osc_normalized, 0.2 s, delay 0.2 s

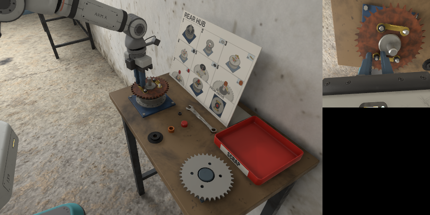R 674 152 96, 0 0 -100, 36 -93 0, 18. Base. Camera 498 -594 605, 25 72 -65, 93 -36 -4

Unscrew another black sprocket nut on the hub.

[-0.006, 0.009, -0.002, -0.001, 0.001, 0.700, 0.83, 0.000, 0.000, 0.000]
